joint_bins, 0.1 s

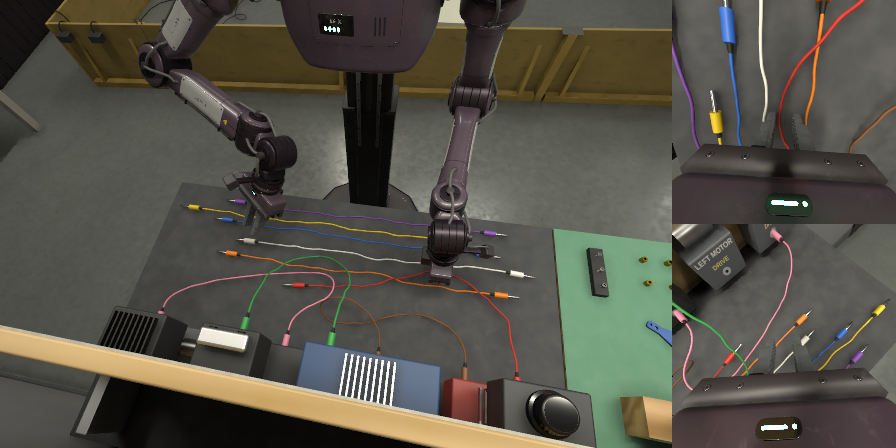R joints 11 50 -57 125 9 -93 93, 402 -215 987, 44 -37 -82, -64 -76 0, 24. L joints -9 6 -7 98 10 -89 86, 405 239 863, 0 9 -100, 100 -4 0, 23. Torso joints 895. Base. Camera 732 104 1731, -43 -15 -89, -18 98 -7

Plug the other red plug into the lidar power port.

128 128 128 128 128 128 128 55 128 128 128 128 128 128 128 6 128 128 128 128
